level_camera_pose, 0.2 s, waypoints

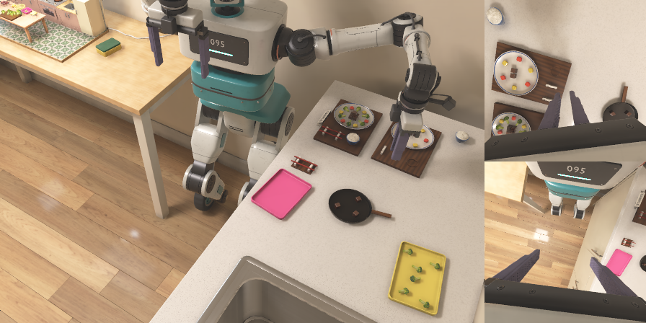R -164 713 1015, 0 100 0, 92 0 -40, 128. L 432 921 899, 1 100 0, -14 0 -99, 23. Base. Camera 991, 0 73 68, 100 0 0
R459678504500600500592500460128 L608730475501600500486500401023 B500500500

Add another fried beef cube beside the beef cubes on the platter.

L600730466500600500500500400023 B499500500
